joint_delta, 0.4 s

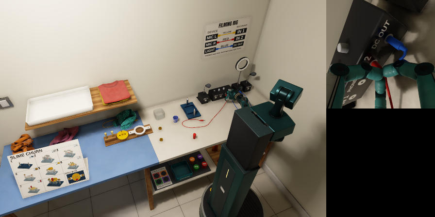R joints -66 47 47 -105 23 -74, 298 707 842, 1 74 -67, -2 -67 -74, 2, tips 0 -4 134, 10 6 138, -11 6 137. Torso joints 536. Base. Camera -824 -594 2196, 26 69 -68, 93 -37 -2

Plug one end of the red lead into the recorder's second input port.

R495513482518494480498t500504497i486492490m513492491 B500500500
